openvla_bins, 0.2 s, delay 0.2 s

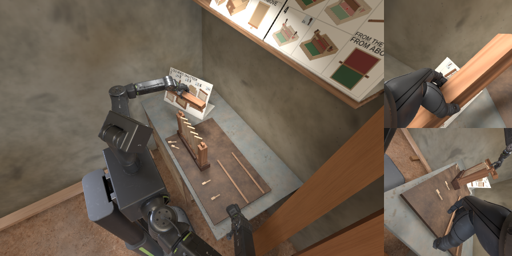R 222 454 1082, 36 47 81, -48 -65 59, 42, tips 12 2 105, 13 77 106, 5 36 62, -9 34 56, -18 33 50. L -51 -223 1403, 9 58 81, -67 64 -38, 40, tips 13 -14 104, 17 -66 105, 3 -66 105, -10 -66 102, -23 -74 92. Base. Camera 1278, -5 -62 -78

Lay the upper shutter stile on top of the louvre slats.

128 128 128 128 128 128 134 128 128 128 128 128 128 128 128 128 128 128 128 128 128 128 131 146 97 128 133 136 78 128 128 128 128 128 128 128 128 128 128 128 128 128 128 128 128 128 128
